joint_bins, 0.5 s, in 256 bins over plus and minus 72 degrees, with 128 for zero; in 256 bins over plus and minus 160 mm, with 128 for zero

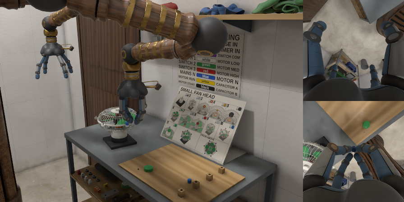R joints 47 75 -113 124 64 -81 -91, 497 -131 212, 0 -1 -100, -99 11 0, 15, tips 0 -20 178, 22 1 179, 0 14 175, -16 0 176. L joints -15 94 107 106 -89 -72 -1, 562 560 325, 0 0 -100, 0 -100 0, 195, tips 0 110 179, 110 0 179, 0 -110 179, -110 0 179. Torso joints 537. Base. Camera -330 -930 634, 73 62 -28, 64 -77 -1

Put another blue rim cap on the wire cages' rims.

97 120 140 111 130 122 142 21 128 126 129 131 128 129 128 131 129 126 128 129 128 128 128 128 128 128 128 255 128 128 128 128 128 128 128 128 128 128 128 128 128 128 128 128
